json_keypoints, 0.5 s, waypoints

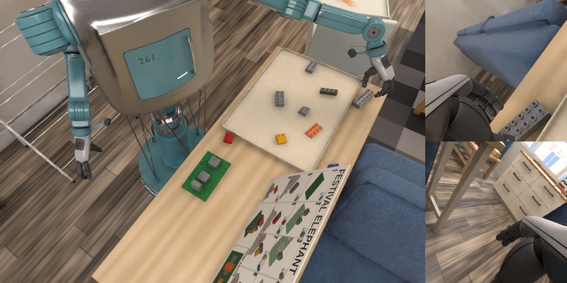R 90 -347 695, 0 0 -100, 77 -64 0, 96, tips 15 -12 123, 21 106 124, 4 106 125. L 423 681 836, 0 0 -100, -98 -19 0, 41, tips 15 -19 124, 24 -75 126, 6 -75 126. Base. Camera 754 -171 1658, -46 24 -86, 50 87 -3
{"right": {"points": [90.0, -346.6, 814.7, 45.4, -309.3, 694.8, 134.3, -383.8, 694.6], "thumb": [15.0, -12.0, 123.1], "index": [21.2, 105.7, 124.2], "middle": [4.1, 106.2, 125.3]}, "left": {"points": [422.6, 681.3, 956.2, 393.0, 675.3, 836.1, 452.9, 687.2, 836.3], "thumb": [15.1, -18.9, 124.3], "index": [24.2, -74.9, 125.6], "middle": [6.3, -75.2, 125.6]}, "base": [0.0, 0.0, 0.000]}

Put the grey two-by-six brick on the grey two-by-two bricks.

{"right": {"points": [89.9, -346.4, 814.9, 45.3, -309.0, 695.0, 134.2, -383.5, 694.8], "thumb": [15.0, -11.9, 123.1], "index": [21.2, 105.6, 124.3], "middle": [4.0, 106.1, 125.3]}, "left": {"points": [425.0, 677.0, 921.5, 394.2, 671.3, 801.7, 454.5, 683.2, 801.4], "thumb": [15.3, -19.3, 124.3], "index": [24.2, -75.0, 125.6], "middle": [6.2, -75.3, 125.6]}}
